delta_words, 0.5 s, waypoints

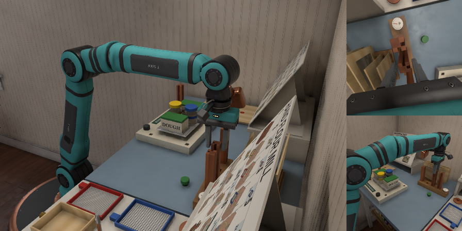R 120 450 722, 0 100 0, -91 0 41, 38. Base. Camera 616, -1 44 90, 100 2 0

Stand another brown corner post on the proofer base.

R down 34 tipaway 0
